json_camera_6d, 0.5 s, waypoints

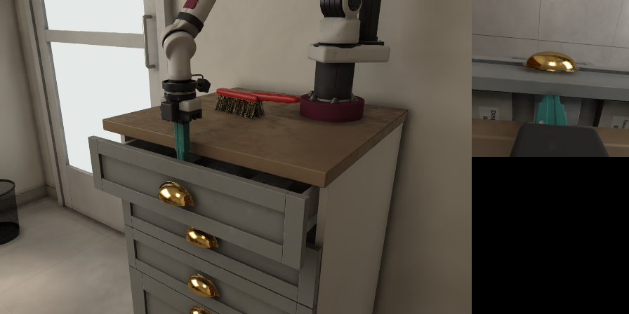R -113 10 823, -1 94 35, -81 -21 55, 0. Camera 393, 1 -94 -34
{"arm": {"position": [-0.113, 0.010, 0.823], "rotation": [-0.586, 0.276, -0.762, -0.810, -0.209, 0.547], "gripper": 0.000}}

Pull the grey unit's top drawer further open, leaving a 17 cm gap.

{"arm": {"position": [-0.156, 0.030, 0.766], "rotation": [-0.580, 0.146, -0.801, -0.810, -0.208, 0.548], "gripper": 0.000}}
